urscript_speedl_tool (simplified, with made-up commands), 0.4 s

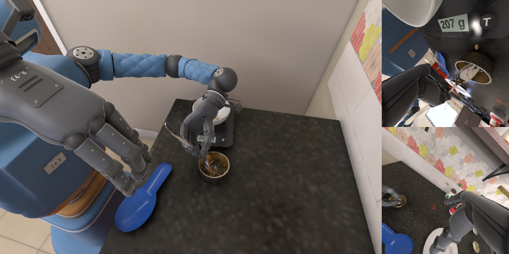R -132 221 164, 0 100 0, 94 0 -34, 96, tips 17 -13 122, 29 106 124, 6 107 125, -18 107 121. L -2 437 313, 3 10 -99, 88 -48 -2, 0, tips 16 -40 123, 24 -52 124, 6 -53 124, -13 -54 120. Camera 549, -5 74 68, 100 6 0

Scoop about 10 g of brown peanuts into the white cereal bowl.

right: speedl(in_tool([0.000, 0.000, 0.000, 0.00, 0.00, 0.00]), a=5)
right: rq_move(0)
right: set_thumb([0.000, 0.000, 0.000])
right: set_index([0.000, 0.000, 0.000])
right: set_middle([0.000, 0.000, 0.000])
right: set_ring([0.000, 0.000, 0.000])
left: speedl(in_tool([0.020, 0.023, -0.008, 0.00, 0.02, 0.12]), a=5)
left: rq_move(254)
left: set_thumb([0.000, 0.000, 0.000])
left: set_index([0.000, 0.000, 0.000])
left: set_middle([0.000, 0.000, 0.000])
left: set_ring([0.000, 0.000, 0.000])
